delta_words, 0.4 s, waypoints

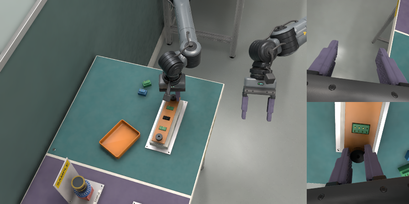R -20 1233 787, 0 100 0, -100 0 3, 25. L 248 1085 606, -11 66 -75, -99 0 14, 68. Base. Camera 1302, -7 85 53, 100 8 0

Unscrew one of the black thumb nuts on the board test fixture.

R left 1 ccw 50 close 10 L right 0 B500500500
